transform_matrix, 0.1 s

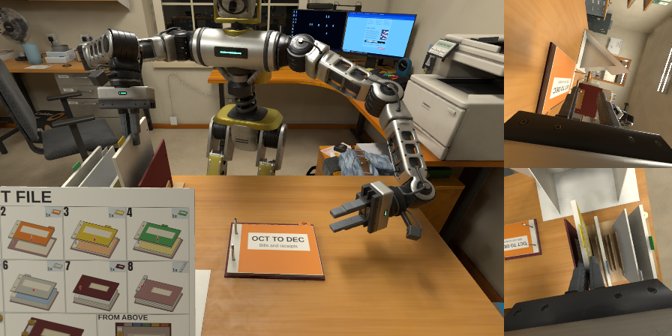R 539 -84 1029, 33 13 -93, 35 -94 -1, 8. L 517 406 901, 56 -81 -15, 7 -13 99, 34. Base. Camera 995 362 1327, -80 -26 -55, -31 95 1
right matrix: 0.877 0.346 0.333 0.539 0.321 -0.938 0.129 -0.084 0.357 -0.006 -0.934 1.029; gripper: 0.008
left matrix: 0.823 0.065 0.564 0.517 0.568 -0.132 -0.813 0.406 0.021 0.989 -0.146 0.901; gripper: 0.034
base: 0.000 0.000 0.000

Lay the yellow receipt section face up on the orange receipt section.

right matrix: 0.864 0.370 0.341 0.538 0.348 -0.929 0.126 -0.077 0.363 0.010 -0.932 1.088; gripper: 0.000
left matrix: 0.838 0.113 0.534 0.515 0.545 -0.103 -0.832 0.401 -0.039 0.988 -0.148 0.936
